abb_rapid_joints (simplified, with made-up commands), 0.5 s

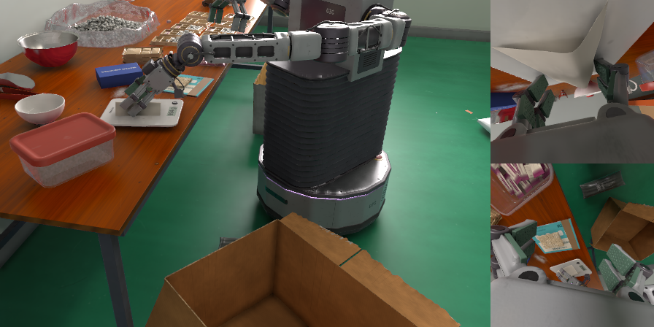R joints 128 35 -97 108 -73 90 -108, 505 -61 917, 30 0 -95, 0 100 0, 112. L joints 96 10 -98 44 102 -40 -3, 889 -5 785, 62 -44 -65, 58 82 0, 81. Torso joints 27. Camera 1419 1137 1359, -54 -64 -54, -77 64 1
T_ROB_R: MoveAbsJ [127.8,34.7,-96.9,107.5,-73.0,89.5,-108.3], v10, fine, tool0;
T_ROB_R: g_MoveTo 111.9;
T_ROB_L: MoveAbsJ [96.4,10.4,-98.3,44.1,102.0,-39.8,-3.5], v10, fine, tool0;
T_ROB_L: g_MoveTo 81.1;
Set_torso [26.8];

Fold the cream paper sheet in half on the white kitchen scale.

T_ROB_R: MoveAbsJ [127.8,34.7,-96.8,107.4,-72.9,89.6,-108.4], v10, fine, tool0;
T_ROB_L: MoveAbsJ [99.1,11.5,-102.3,48.7,97.8,-38.8,1.2], v40, fine, tool0;
T_ROB_L: g_MoveTo 59.2;
